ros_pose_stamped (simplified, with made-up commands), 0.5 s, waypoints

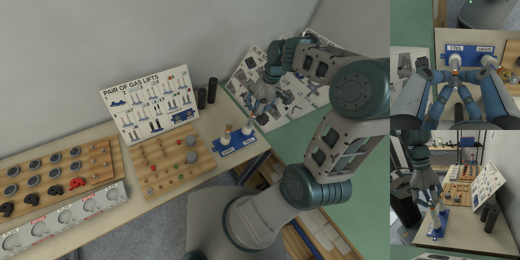R 490 -94 227, 0 0 -100, 26 97 0, 23, tips 0 -21 158, 21 0 157, 0 21 157, -21 0 157. Base. Head 1 57. Camera 10 164 788, 55 1 -84, 2 -100 0
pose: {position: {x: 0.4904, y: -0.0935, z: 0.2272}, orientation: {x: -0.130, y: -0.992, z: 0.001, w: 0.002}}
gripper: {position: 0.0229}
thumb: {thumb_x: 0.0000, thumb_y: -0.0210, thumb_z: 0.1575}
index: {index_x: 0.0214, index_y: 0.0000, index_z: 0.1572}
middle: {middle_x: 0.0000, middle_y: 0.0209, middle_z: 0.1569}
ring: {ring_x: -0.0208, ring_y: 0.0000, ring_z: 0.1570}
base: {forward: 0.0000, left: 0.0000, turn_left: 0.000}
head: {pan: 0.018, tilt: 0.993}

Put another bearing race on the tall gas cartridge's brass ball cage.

pose: {position: {x: 0.4905, y: -0.0944, z: 0.2236}, orientation: {x: -0.130, y: -0.991, z: 0.001, w: 0.001}}
gripper: {position: 0.0083}
thumb: {thumb_x: 0.0000, thumb_y: -0.0200, thumb_z: 0.1565}
index: {index_x: 0.0194, index_y: 0.0000, index_z: 0.1562}
middle: {middle_x: 0.0000, middle_y: 0.0189, middle_z: 0.1559}
ring: {ring_x: -0.0198, ring_y: 0.0000, ring_z: 0.1560}
head: {pan: 0.016, tilt: 0.993}
